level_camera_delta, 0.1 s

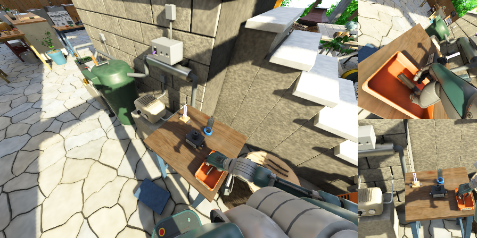R 184 658 240, 13 98 16, -76 0 65, 32, tips 15 23 124, 24 70 125, 7 70 125, -10 41 64, -21 39 58. Base. Camera 689, 0 75 66, 100 0 0

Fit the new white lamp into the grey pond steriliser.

R500494500500500500501t500499500i499500500m500500500r500500501l500500501 B500500500
